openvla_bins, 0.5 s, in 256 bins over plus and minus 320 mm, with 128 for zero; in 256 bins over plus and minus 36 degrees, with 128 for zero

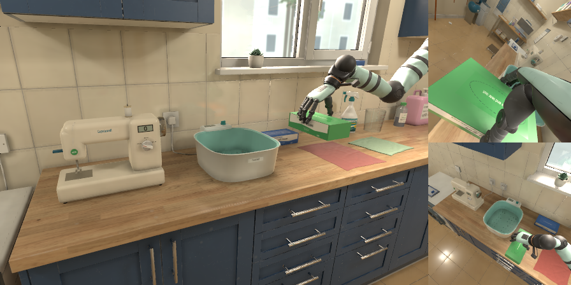R 410 -93 1073, -2 93 37, -91 13 -38, 96, tips 15 -19 119, 26 108 123, 5 101 126, -16 102 122, -39 96 106. Base. Camera 500, 0 -95 -32

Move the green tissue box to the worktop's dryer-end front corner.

128 126 126 128 123 127 248 128 127 128 128 128 128 128 128 128 128 128 128 128 128 128 128 128 128
